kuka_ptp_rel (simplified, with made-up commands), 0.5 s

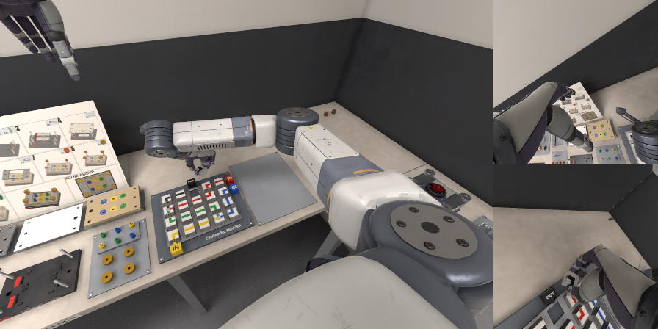R joints 74 32 -82 93 48 -115 128, 578 -212 938, 1 0 -100, 28 -96 0, 24, tips 16 25 124, 24 64 126, 6 65 125, -10 42 58, -22 41 52. L joints 111 5 -73 65 69 -97 56, 624 -30 1295, 0 0 -100, -100 0 0, 96, tips 15 12 123, 21 -106 124, 4 -106 125, -13 -107 122, -28 -104 102. Torso joints 717. Base. Camera 114 -49 1430, 56 -42 -71, -61 -79 0

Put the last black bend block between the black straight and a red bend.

R: PTP_REL {A1 8.98, A2 -9.09, A3 -14.76, A4 -9.30, A5 24.85, A6 1.57, A7 31.11}
R: GRIP(9.2)
L: PTP_REL {A1 0.07, A2 -0.12, A3 0.00, A4 -0.20, A5 0.01, A6 -0.02, A7 -0.08}
